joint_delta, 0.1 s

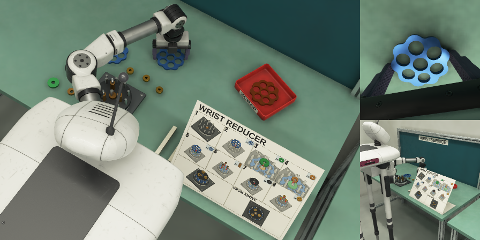R joints -56 95 94 83 84 87 120, 807 147 14, 0 0 -100, 54 -84 0, 103. Torso joints 595. Base. Camera -302 -385 1791, 44 18 -88, 50 -86 7

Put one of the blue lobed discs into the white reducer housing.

R500505496500495505495490 B500500500
